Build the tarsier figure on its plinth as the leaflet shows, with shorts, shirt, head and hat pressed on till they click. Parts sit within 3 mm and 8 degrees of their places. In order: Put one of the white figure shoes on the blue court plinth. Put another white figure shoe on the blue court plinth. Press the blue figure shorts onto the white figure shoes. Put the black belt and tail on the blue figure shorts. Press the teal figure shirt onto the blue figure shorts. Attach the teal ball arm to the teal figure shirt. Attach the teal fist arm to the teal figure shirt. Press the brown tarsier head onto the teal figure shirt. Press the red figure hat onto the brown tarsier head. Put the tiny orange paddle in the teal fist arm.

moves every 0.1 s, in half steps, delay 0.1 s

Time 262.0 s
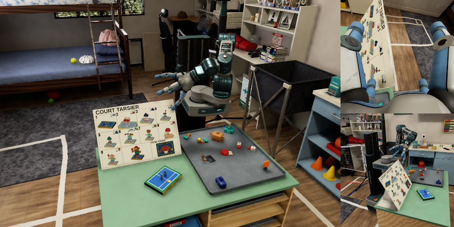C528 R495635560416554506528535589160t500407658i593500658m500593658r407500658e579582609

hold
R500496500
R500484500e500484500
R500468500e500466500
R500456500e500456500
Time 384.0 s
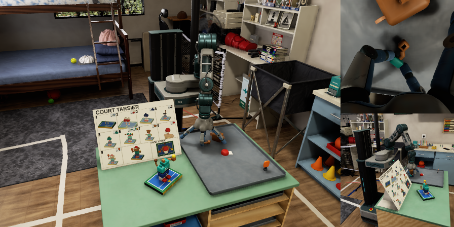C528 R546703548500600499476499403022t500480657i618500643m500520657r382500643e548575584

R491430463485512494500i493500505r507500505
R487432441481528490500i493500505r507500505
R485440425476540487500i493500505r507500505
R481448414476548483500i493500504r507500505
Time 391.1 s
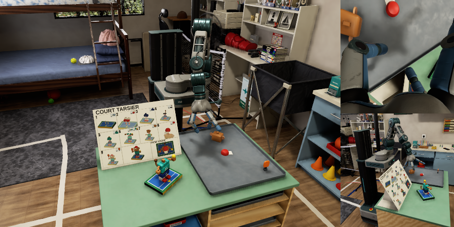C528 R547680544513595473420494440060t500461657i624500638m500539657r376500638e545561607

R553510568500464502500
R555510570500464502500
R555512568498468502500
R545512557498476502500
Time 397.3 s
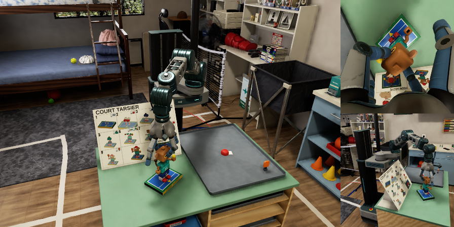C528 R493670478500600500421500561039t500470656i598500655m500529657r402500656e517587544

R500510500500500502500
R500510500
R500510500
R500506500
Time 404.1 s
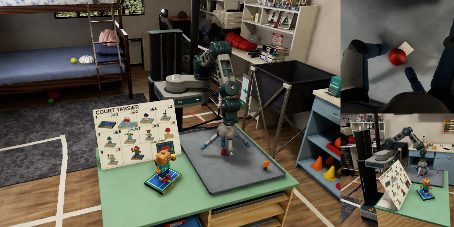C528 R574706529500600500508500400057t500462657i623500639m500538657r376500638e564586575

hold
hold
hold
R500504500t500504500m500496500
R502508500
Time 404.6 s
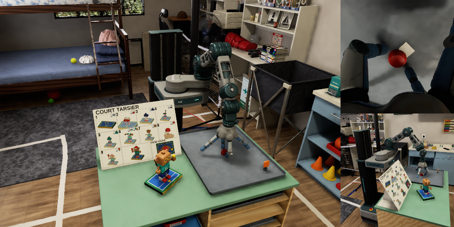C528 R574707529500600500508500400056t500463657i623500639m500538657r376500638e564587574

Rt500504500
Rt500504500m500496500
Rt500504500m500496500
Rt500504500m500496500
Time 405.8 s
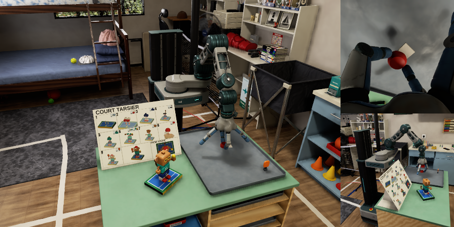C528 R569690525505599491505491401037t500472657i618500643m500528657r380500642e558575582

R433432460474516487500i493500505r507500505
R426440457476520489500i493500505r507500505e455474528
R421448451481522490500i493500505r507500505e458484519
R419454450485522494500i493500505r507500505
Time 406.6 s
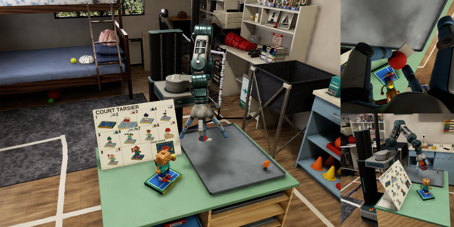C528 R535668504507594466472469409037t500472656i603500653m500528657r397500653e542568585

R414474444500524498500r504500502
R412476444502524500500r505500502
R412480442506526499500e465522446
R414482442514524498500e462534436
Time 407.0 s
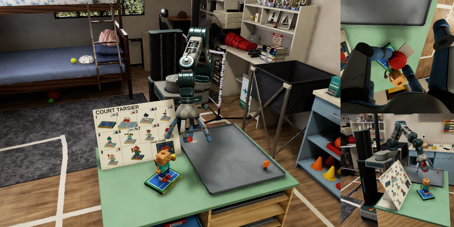C528 R516663492502595467456472415037t500472656i598500656m500528657r402500655e534570575

R418486444522522499500e458534421
R423492447526520499500e450536405
R430498452530518498500e448544404
R438504459530514498500
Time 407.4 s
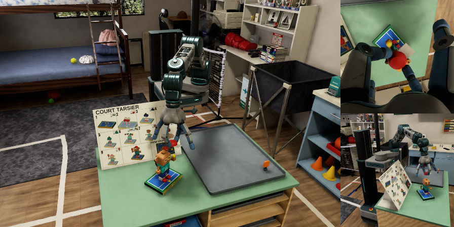C528 R499661482499599486443488419037t500472656i598500656m500528657r403500656e524579556

R458514469524508499500
R473522481516504498500
R489516491508502499500
hold
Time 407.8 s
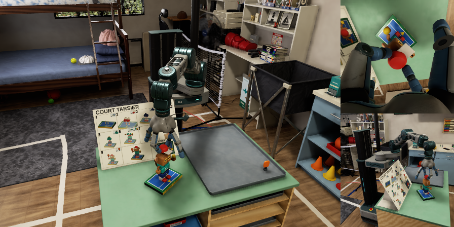C528 R493665478500600500439500421037t500472656i598500656m500528657r403500656e517586544

hold
hold
R500502500498498500500
R500506500496498502500
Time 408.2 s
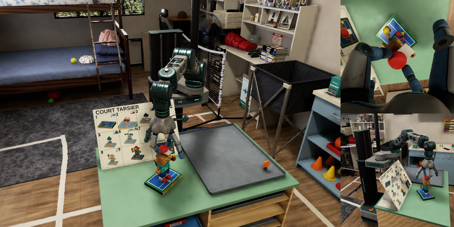C528 R493665477500600499439500421037t500472656i598500656m500528657r403500656e517586545

R500508500
R500510500
R498512500
R500510502
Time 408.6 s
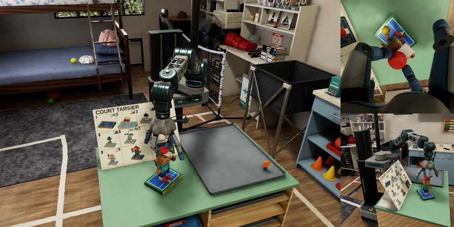C528 R493667477499600498440498420037t500472656i598500656m500528657r403500656e518587545

R500506502
hold
R500506500
hold
R500504500
R500494500
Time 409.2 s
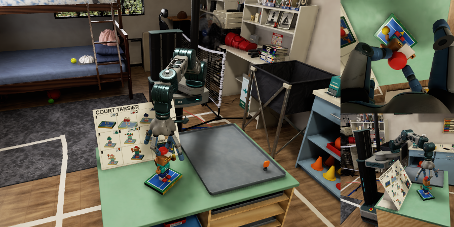C528 R493667477499600498440498420037t500473656i598500656m500529657r403500656e518587545

R500484500t500505499m500488495
R500484500
hold
hold
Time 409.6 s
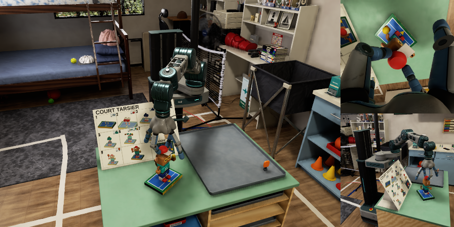C528 R493665477499600498440498420037t500472657i598500656m500528656r403500656e518586545

hold
R500502500500500498500
R500504500
R498508500
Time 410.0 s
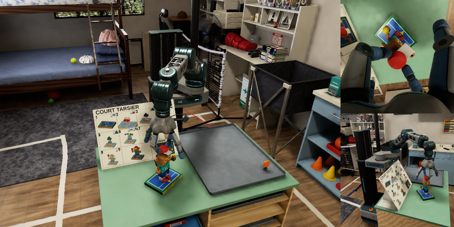C528 R493665477500600498440498420037t500472657i598500656m500528656r403500656e517586545

R500510500
R500510500
R500510500
Rt500507497m500490496
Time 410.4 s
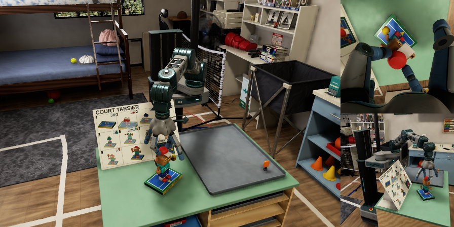C528 R493667477500600498440499420037t500472657i598500656m500528656r403500656e517587545

R500504500
hold
hold
R500506500
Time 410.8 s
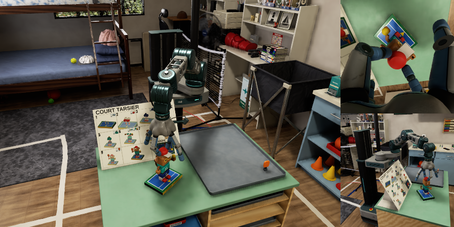C528 R493668477500600498440499420037t500472657i598500656m500528656r403500656e517587545

R500514500
R500518498
R500516498
R498516498
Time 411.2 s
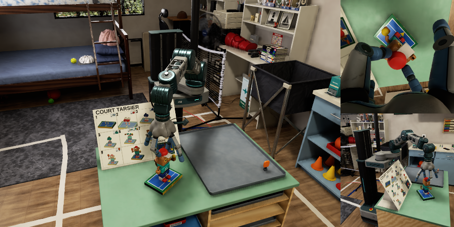C528 R493669477500600498440498420037t500472656i598500656m500528656r403500656e517587544

hold
hold
R500506498
R500498498
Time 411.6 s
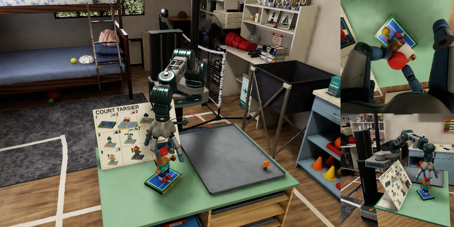C528 R493669477500600498440499420037t500472656i598500656m500528656r403500656e517587544

R500496500
hold
R500498500500500500500
hold
hold
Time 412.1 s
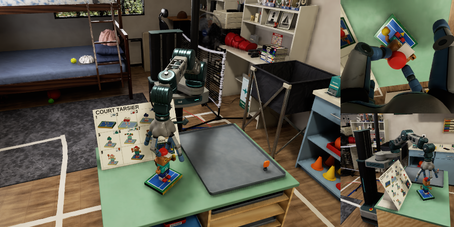C528 R493669477500600499439499420037t500472656i598500656m500528656r403500656e517587544

R500498500
R500496500
R500496500
hold
hold
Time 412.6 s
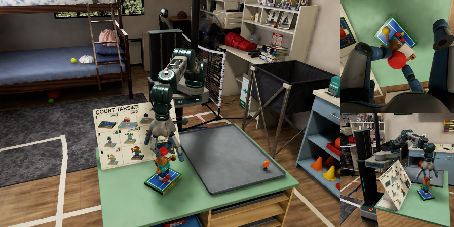C528 R493668477500600498440499420037t500472656i598500656m500528656r403500656e517587545

R498486498
R498476500500500498500
R498482500
hold
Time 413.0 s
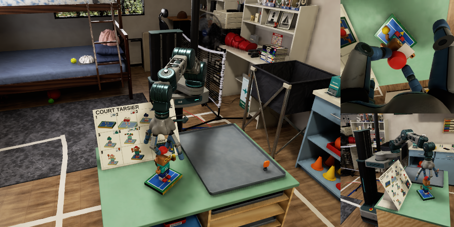C528 R493665477501600498439499420037t500472656i598500656m500528656r403500656e516586545

hold
hold
R502500500500504500500
R504504500502506500500
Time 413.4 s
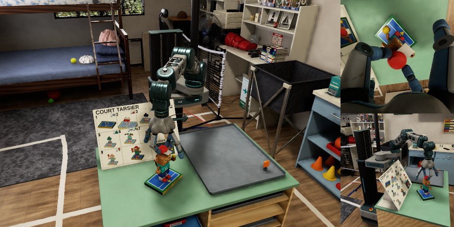C528 R493665477501600498439499421037t500472656i598500656m500528656r403500656e516586545

R506508499502504500500
R502510500
R500512502
R498512502
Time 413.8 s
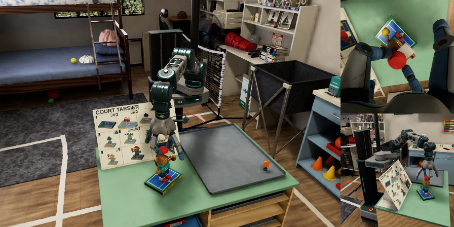C528 R493666477501600499437500422037t500472656i598500656m500528656r403500656e516586544

hold
hold
R502500500
hold
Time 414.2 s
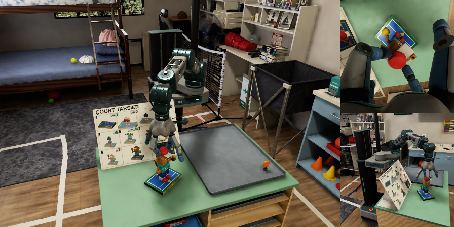C528 R493668477501600499437500422037t500472656i598500656m500528656r403500656e516587544

hold
hold
R500506500
R500510500
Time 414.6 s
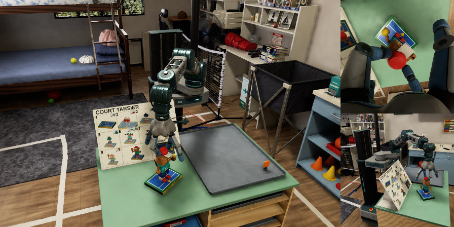C528 R493668477501600499437500422037t500472656i598500656m500528656r403500656e516587544

R500512500e502512500
R500512498
R500516498
R500520500
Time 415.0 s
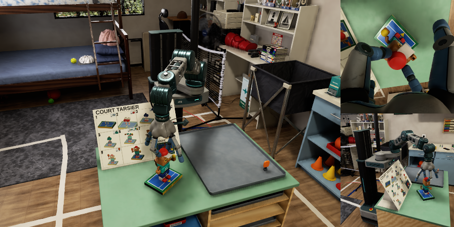C528 R493669477501600499437500422037t500472656i598500656m500528656r403500656e516588544

R500520500
hold
hold
R500508500
R500498500
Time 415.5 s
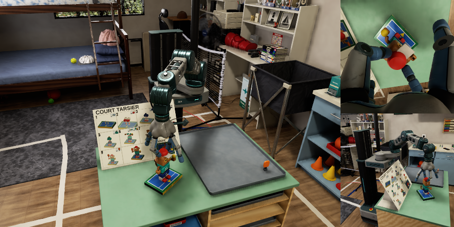C528 R493669477501600499437500422037t500472656i598500656m500528656r403500656e516588544

R500496500
hold
hold
hold
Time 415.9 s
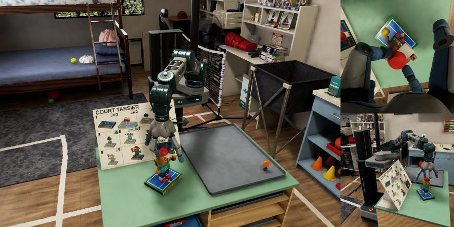C528 R493669477501600499437500422037t500472656i598500656m500528656r403500656e516588544

R500500500t500505498m500492497
Rt500502499m500497499
R500498500t500499500m500501500
R500492498t500497500m500503500
R500474500t500496500m500504500
R504458501498500500500t500497500m500503500
R525458507490498501500t500497501i513500493m500503501r488500494
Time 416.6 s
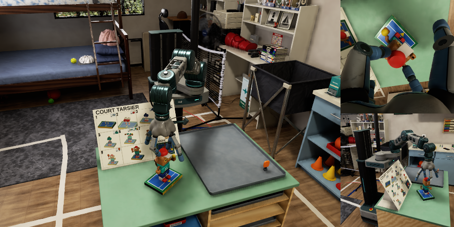C528 R493665477501600499437500422044t500468656i598500656m500531656r403500656e517586545

R548468512480494502500t500497501i515500491m500503501r482500490
R569482518474488503500i515500491m500503501r485500491
R581494520472482501500i512500491r486500490
R591502521472478501500t500499500i512500491r488500491
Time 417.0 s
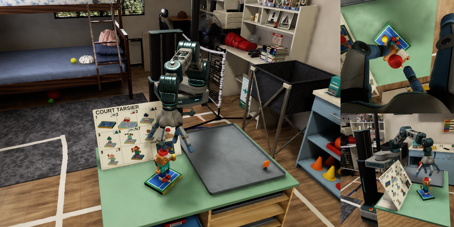C528 R504660480500599484443487419050t500465657i613500648m500534657r387500647e527577559

R598506524474476501500e555480572
R602508524478474501500i506500495m500501500r494500495
R604510523484474500500i504500497
R603512521490474501500
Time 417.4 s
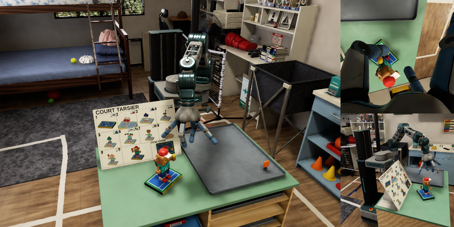C528 R526661484504594467458471414052t500464657i622500640m500535657r377500639e538573572

R603514521494472503500
R604516523498472502500
R604516523500472502500
R603516521498472502500
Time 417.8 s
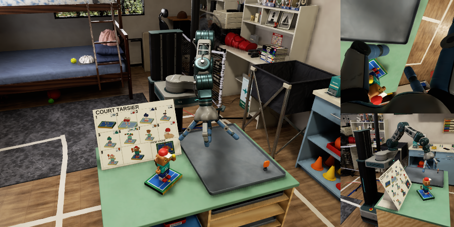C528 R548664488509593465477467408052t500464657i624500638m500536657r376500638e547572576

R603518521498474502500e540512511
R603520521498474500500
R601518522498472500500
R601520520498472500500
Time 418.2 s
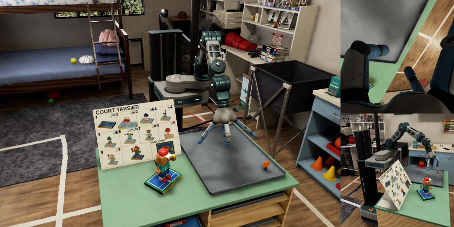C528 R571668493515593466496466406052t500464657i624500638m500536657r376500638e555574578

R603520521498474500500
R603522521498474500500
R599524522498474500500
R597524520496476500500e541526503
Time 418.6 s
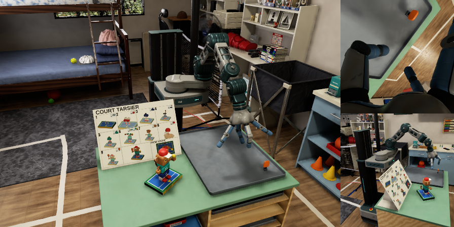C528 R593673497521592468515465408052t500464657i624500638m500536657r376500638e564577578

R591524519496480500500
R570524515496486500500
R545522508
R523512505
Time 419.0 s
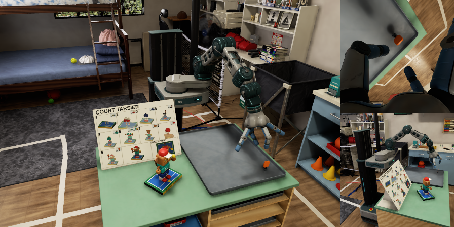C528 R610678501524592469527463411052t500464657i624500638m500536657r376500638e571582578

hold
hold
hold
R507510491509500507500t500506500m500494500
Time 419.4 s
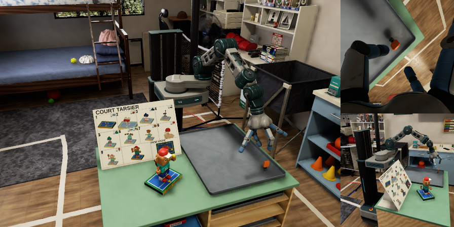C528 R612679501525592469527463411052t500464657i624500638m500536657r376500638e572582578

R514520482520500516500t500512500m500488500
R515526476527500521500t500512500
R515526478527500521500t500511500m500488500
R516528480525502519500t500503499m500496499
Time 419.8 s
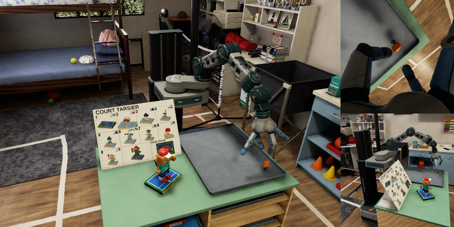C528 R615683498514598483531480407031t500476657i624500638m500526657r376500638e577592566

R514530482523502519500t500503500m500496500
R510532487518500516500t500502499m500497499
R507532491513500508500t500506498i498500502m500492497r502500502
R503532496506500503500t500501500i500500499m500499500r500500499
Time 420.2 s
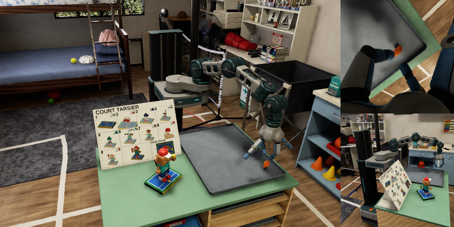C528 R617690495501600498531498405021t500480657i624500638m500520657r376500638e580606555

R500528498t500502499i499500501m500496498r501500501
R502522500t500498501i501500499m500501501r499500499
R500518500t500502499i499500501m500496498r501500501
Rt500505498i495500504m500492497r505500504
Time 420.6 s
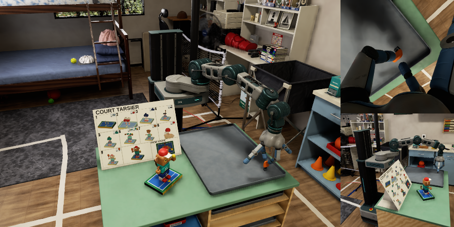C528 R617695495500600500531500405016t500482656i623500639m500517656r377500639e580610553

R500502500i493500506m500491496r507500506
Rt500498501i501500499m500503501r498500498
Rt500494503i505500496m500508504
Rt500499503m500504505
